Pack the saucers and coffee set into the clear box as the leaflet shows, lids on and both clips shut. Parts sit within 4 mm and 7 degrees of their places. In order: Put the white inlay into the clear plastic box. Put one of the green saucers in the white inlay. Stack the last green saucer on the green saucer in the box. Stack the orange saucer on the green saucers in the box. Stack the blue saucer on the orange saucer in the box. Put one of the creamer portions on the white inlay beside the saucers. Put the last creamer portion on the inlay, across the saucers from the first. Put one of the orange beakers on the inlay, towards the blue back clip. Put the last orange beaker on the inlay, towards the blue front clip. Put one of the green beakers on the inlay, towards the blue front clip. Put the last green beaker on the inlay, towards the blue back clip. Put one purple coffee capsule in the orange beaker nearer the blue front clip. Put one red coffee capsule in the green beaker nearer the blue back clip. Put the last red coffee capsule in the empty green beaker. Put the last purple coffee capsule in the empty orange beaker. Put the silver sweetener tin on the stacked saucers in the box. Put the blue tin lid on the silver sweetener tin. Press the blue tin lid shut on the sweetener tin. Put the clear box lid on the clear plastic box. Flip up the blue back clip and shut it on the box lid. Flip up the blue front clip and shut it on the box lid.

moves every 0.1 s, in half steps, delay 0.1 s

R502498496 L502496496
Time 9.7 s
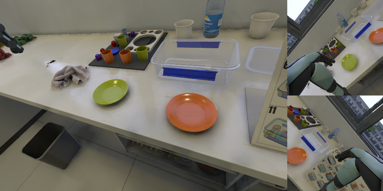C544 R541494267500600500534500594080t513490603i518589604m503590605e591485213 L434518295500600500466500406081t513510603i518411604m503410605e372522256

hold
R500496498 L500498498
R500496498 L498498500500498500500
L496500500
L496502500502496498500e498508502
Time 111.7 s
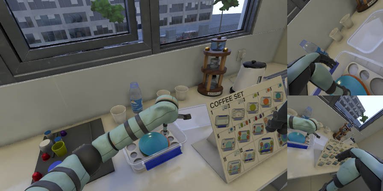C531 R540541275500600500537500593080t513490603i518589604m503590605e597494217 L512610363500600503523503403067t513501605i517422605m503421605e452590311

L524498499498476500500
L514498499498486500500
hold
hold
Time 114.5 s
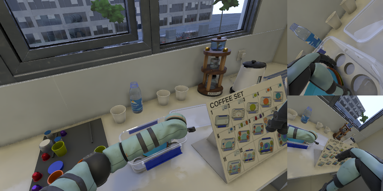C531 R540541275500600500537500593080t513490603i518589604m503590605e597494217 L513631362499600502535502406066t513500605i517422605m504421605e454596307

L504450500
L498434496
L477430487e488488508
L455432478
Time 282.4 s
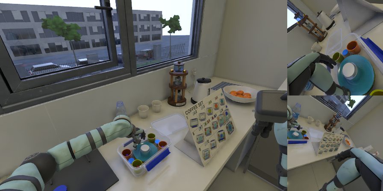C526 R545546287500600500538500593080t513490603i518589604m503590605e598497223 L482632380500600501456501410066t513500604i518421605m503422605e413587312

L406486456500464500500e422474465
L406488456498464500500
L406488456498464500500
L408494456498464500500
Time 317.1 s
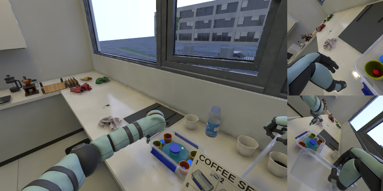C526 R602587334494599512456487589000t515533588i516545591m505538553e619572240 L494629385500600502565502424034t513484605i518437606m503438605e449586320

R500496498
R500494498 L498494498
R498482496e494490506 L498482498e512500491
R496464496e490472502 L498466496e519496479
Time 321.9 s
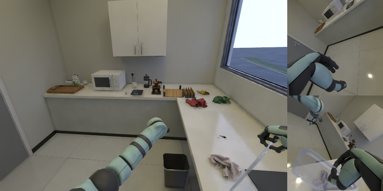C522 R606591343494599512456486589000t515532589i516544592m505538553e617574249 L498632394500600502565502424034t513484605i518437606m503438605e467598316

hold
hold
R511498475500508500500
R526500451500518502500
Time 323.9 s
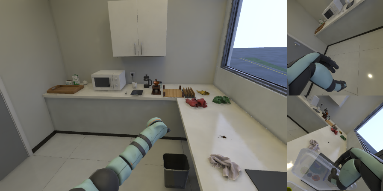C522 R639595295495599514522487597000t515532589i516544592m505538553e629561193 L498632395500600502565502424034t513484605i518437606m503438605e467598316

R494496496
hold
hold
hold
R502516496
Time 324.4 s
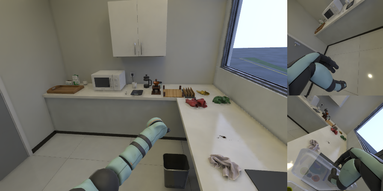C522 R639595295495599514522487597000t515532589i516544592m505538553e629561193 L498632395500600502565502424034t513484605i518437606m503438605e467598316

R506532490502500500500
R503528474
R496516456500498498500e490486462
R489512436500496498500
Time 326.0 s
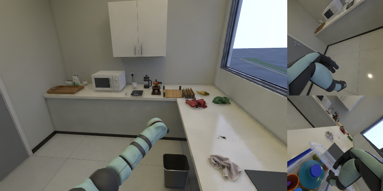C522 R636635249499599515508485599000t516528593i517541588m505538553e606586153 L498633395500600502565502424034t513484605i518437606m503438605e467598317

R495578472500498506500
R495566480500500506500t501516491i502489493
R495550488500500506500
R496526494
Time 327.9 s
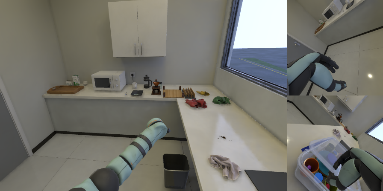C522 R635654243493599515501485599000t516528593i517540586m505538553e602597155 L498633395500600502565502424034t513484605i518437606m503438605e467598317

R498514496498502500500
R498518496498510500500
R498514496500510500500t502519487i501495502
R498506496498506500500
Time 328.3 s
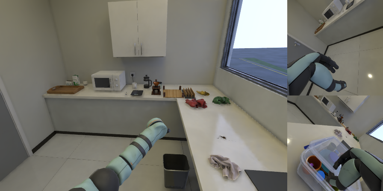C522 R636658242493599515504485599000t516528593i517540586m505538553e600599155 L498633395500600502565502424034t513484605i518437606m503438605e467598317

hold
Rt502519486i500496503
hold
R498496498
R498498498
R498504498t502520485i500497504
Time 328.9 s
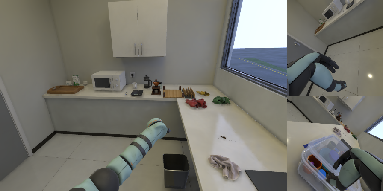C522 R636658242493599515506485599000t516528593i517540586m505538553e600599155 L498633395500600502565502424034t513484605i518437606m503438605e467598317

R498512498
R498514498
R498512498
R498506498t502520483i499497505
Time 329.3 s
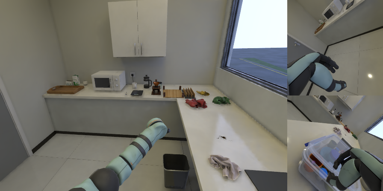C522 R636661242493599516506485599000t516528593i517540586m505538553e599601156 L498633395500600502565502424034t513484605i518437606m503438605e467598317

hold
hold
Rt503521483i500498506
R498498498t502517488i500498503
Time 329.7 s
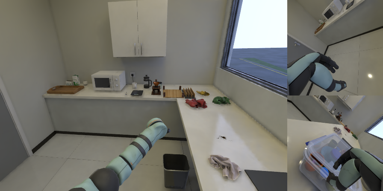C522 R636662242493598516506485599000t516528592i517540585m505538553e599601156 L498633395500600502565502424034t513484605i518437606m503438605e467598317

R498498498494500500500t501506497i500499502
R498498498492500500500t500499500i500500501
R498498500492500500500t500499500i500501501
R498498500492500500500t500499499i499502501
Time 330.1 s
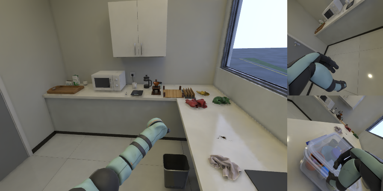C522 R636662242492599513506488599000t516526593i518539585m505538553e601600156 L498633395500600502565502424034t513484605i518437606m503438605e467598317

R498498498492500500500t500498499i499503501
R498498498492500500500t500495498i499508503m500500501
Rt498491498i496519506m500498503
R498496500498500500500t497486498i495528506m500499506
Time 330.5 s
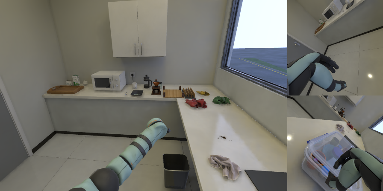C522 R636663241492599507506493600006t516522592i517544586m505538553e603598157 L498633395500600502565502424034t513484605i518437606m503438605e467598317

R498496500498500500500t496485498i495530503
Rt498491498i498515501m500500505
Rt500499499i500501500m500500504
Rt501503500i501494501m500500503
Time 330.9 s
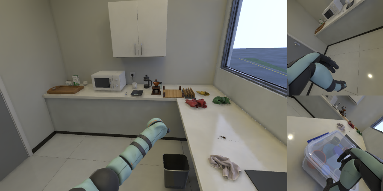C522 R636663241492599506506494600033t512509591i512573591m505536560e603597157 L498633395500600502565502424034t513484605i518437606m503438605e467598317

hold
Rm500500501
Rt500501500i500499500
hold
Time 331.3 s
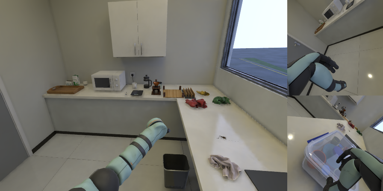C522 R636663241492599506506494600027t513512591i513567591m505536562e603597157 L498633395500600502565502424034t513484605i518437606m503438605e467598317

hold
hold
R496496498
hold
R496496500
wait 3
R498492494508500500500
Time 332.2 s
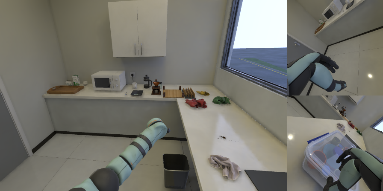C522 R635662241492599506506494600026t513512591i513567591m505536562e603597157 L498633395500600502565502424034t513484605i518437606m503438605e467598317

R498484490514500497500
R495466486514500497500
R495448486510500500500
R498448490
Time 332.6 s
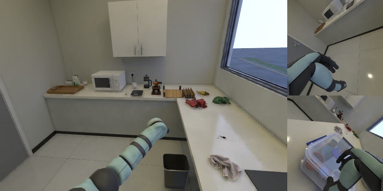C522 R635657240493599515506486599026t513512591i513567591m505536562e599596152 L498633395500600502565502424034t513484605i518437606m503438605e467598317

R498458494
R498474498
hold
hold
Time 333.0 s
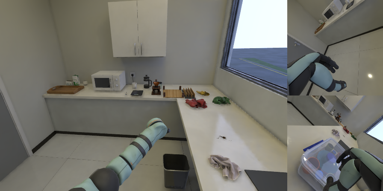C522 R635650239492599515506485599026t513512591i513567591m505536562e600593151 L498633395500600502565502424034t513484605i518437606m503438605e467597317

R496496498
hold
Rt500498503i500503505m500500504
Rt501493510i501510511m499502518
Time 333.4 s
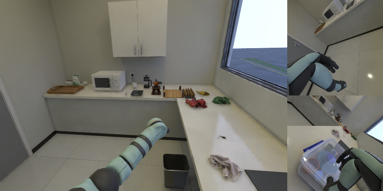C522 R635650239492598516506485599027t513512591i513568593m505536563e600593150 L498633395500600502565502424034t513484605i518437606m503438605e467598317

Rt502485512i502517512m498519535
Rt500481509i504515508m498547537
Rt501485504i504511502m499545524
Rt498492500m500532509
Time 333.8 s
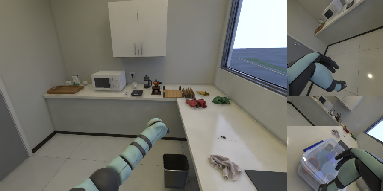C522 R635650239492598516506485599075t514493604i517587605m503573605e600593150 L498633395500600502565502424034t513484605i518437606m503438605e467598317

Rt498497499m500517500
hold
hold
Rt509497499m500494499
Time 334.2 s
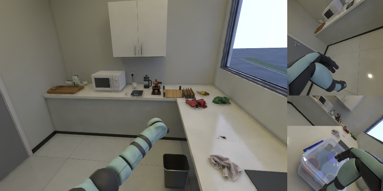C522 R635650239492598516506485599080t512490603i518588605m503589605e600593150 L498633395500600502565502424034t513484605i518437606m503438605e467598317

Rt511489496i501498501m500486501
Rt510487494i501486503m500486500
Rt509489494i503486503m499488500
Rt510494495i502486502m500486498
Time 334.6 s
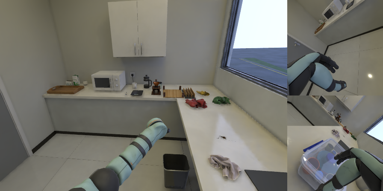C522 R635650239492598516506485599080t524478598i519577607m503575605e600593150 L498633395500600502565502424034t513484605i518437606m503438605e467598317

Rt508498498i501486501m500487498
Rt506499499i499486500m500488498
Rt506499499i499486499m500489498
Rt509499497i499486498m500490498
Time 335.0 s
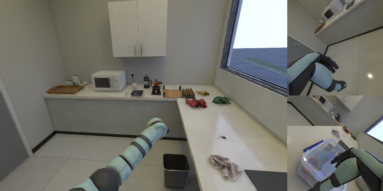C522 R635650239492598516506485599068t534479597i519560608m503559603e600593150 L498633395500600502565502424034t513484605i518437606m503438605e467598317

Rt511497495i499486497m501490498
Rt511497494i498486496m501491497
Rt510499496i498488496m501491498
Rt509500496i499491496m500491497 B500500501
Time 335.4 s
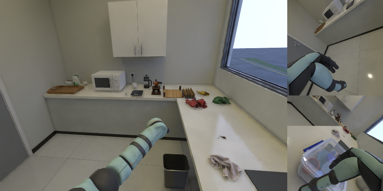C522 R635650239492598516506485599056t547477592i517543604m504547600e600593150 L498633395500600502565502424034t513484605i518437606m503438605e467598317

Rt508500496m500491497 B497499510
Rt509499494i500497497m500492496 B493496527
Rt508500495i500497497 B488493544
Rt507501496i500497497 B485491555
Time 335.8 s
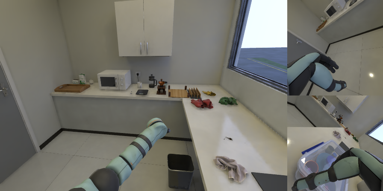C522 R635650238492599515506485599047t558477587i517537600m504537596e600593149 L498633394500600502565501424034t513484605i518437606m503438605e467598316

Rt507501496 B484490559
Rt507501496 B486491555
Rt507501495 B489493545
Rt508502494 B493496529
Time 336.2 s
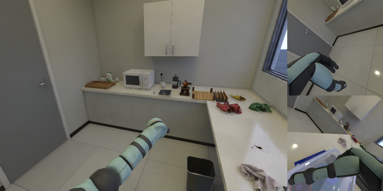C522 R635650239492598516506485599044t567480582i517535598m504537596e600593152 L498632396500600502565502424034t513484605i518437606m503438605e467598318

Rt508501493
hold
Rt505501496
Rt506502495
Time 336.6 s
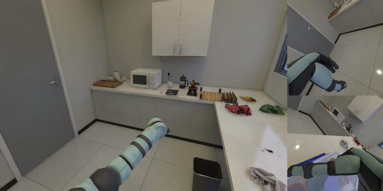C522 R635650239492599515506485599042t575481575i517535598m504537596e600593150 L498633395500600502565501424034t513484605i518437606m503438605e467597317

Rt506502494
Rt508502492
Rt507502492
Rt506501492
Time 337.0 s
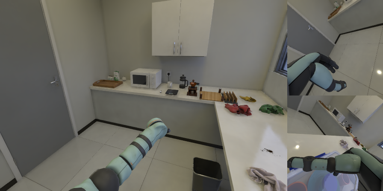C522 R635650239492598516506485599034t585489570i517535598m504537596e600593151 L498633395500600502565502424034t513484605i518437606m503438605e467598317

Rt506499489
Rt506501488
R502496500500502500500t506502489
R512498501496510502500
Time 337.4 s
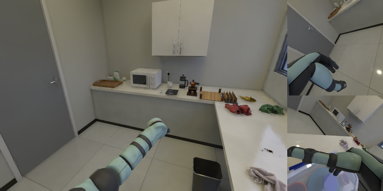C522 R636650239492598516507485599033t592490556i517535598m504537596e600593151 L498633395500600502565502424034t513484605i518437606m503438605e467598317

R524498503494518502500t503502495
R536498506492526502500t504503493
R544500508490532504500t504504492
R547500510488534507500t504504490
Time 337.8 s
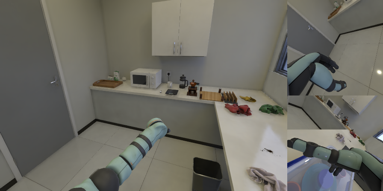C522 R643651240492599511525491596028t597495549i517535598m504537596e605589154 L498633395500600502565502424034t513484605i518437606m503438605e467597317

R546500508488532505500t503503490
R544500508488532505500t503503492
R544500508488534505500t502503493
R546498508490534504500t502503493
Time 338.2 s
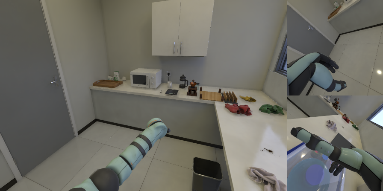C522 R654652243489599504549502587023t601500539i517535598m504537596e612585160 L498633395500600502565502424034t513484605i518437606m503438605e467598317

R546498508490534504500t502502491
R546500508488532505500
R547500510488532505500t501501494
R547498510490534504500
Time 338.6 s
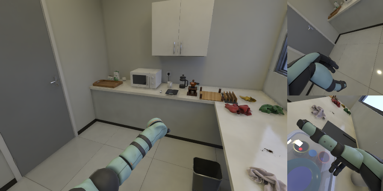C522 R664653245486599499569511572018t603505532i517535598m504537596e618584169 L498633395500600502565502424034t513484605i518437606m503438605e467598317

R546498508490534504500
R546500508488532503500
R546500508488532503500
R546500508488532505500
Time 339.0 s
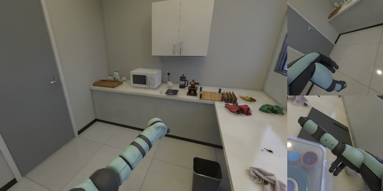C522 R675653247481598495584519551018t603505529i517535598m504537596e622586179 L498633395500600502565502424034t513484605i518437606m503438605e467598317

R542498508490530504500
R534496506492524502500
R522496505494516500500
R508496502498508500500
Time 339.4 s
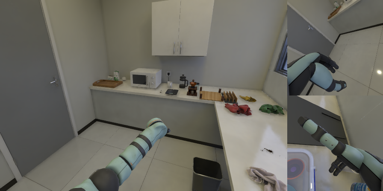C522 R683654249477597492591524533018t603505529i517535598m504537596e624589189 L498633395500600502565502424034t513484605i518437606m503438605e466598317

hold
R496496498
hold
R498502498
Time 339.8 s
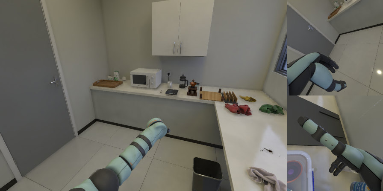C522 R683654249477597492592524532019t603505529i517535598m504537596e624589190 L498633395500600502565502424034t513484605i518437606m503438605e467598317

R498522498498500498500
R498542498t500499499
R500560500
R500568500
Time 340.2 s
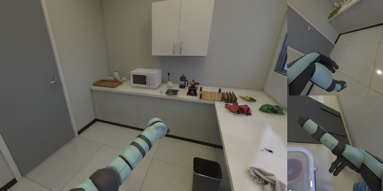C522 R684663249477597492592524532018t603505529i517535598m504537596e623594193 L498633395500600502565502424034t513484605i518437606m503438605e467598317

R494566500
R488554503
R480536505
R474520509
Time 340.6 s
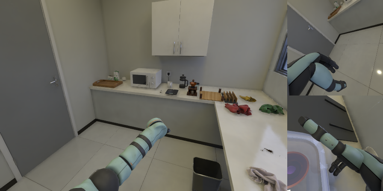C522 R682676250477597491592524532018t603505529i517535598m504537596e620601198 L498633395500600502565502424034t513484605i518437606m503438605e466598317

R472508509
R474498509
R478492505
R484486503
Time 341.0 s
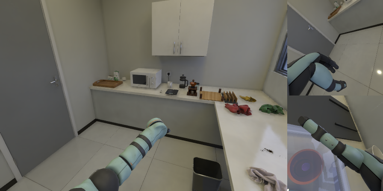C522 R677677251478597492592524532018t603505529i517535598m504537596e619601195 L498633395500600502565502424034t513484605i518437606m503438605e467598317

R492482502
R498480500
R504484496
R510488494i499498499m500499500
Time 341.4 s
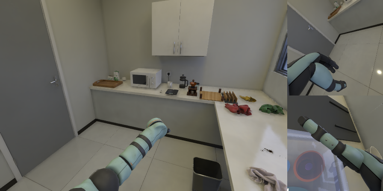C522 R677675251478597492592524532019t603505529i517536599m504537596e620600194 L498633395500600502565502424034t513484605i518437606m503438605e466598317

R514488493i499496497m501497499
R514488491i500495496m501498499
R514486491i500495495m500499500
R512488493i501495495m500501500
